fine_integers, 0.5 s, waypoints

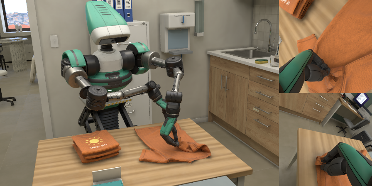R 350 210 32, 0 0 -100, 79 61 0, 0, tips 14 39 125, 21 53 126, 3 50 125, -13 47 122, -28 49 109. L 595 69 39, 23 45 -86, 30 81 50, 0, tips 14 -45 124, 20 -51 126, 4 -44 124, -12 -47 122, -27 -49 109. Base. Camera 1564 -676 641, -83 48 -28, 51 86 -4
34965,21025,3153,-13765,-28180,-28,0,1436,3937,12509,2058,5267,12630,280,5013,12507,-1251,4698,12173,-2796,4884,10937,59496,6862,3939,5351,28465,7522,0,1410,-4457,12410,2035,-5052,12567,384,-4383,12383,-1206,-4650,12204,-2718,-4864,10931,0,0,0

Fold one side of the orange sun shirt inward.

34148,20465,3218,-13757,-28180,-23,3669,1482,1986,12398,2061,7335,12506,435,7298,12495,-1240,7104,12149,-2801,7254,10920,59335,5798,3727,5171,28790,6662,3208,1505,-2200,12415,2130,-7158,12544,404,-6950,12462,-1244,-6959,12119,-2795,-6833,10956,0,0,0
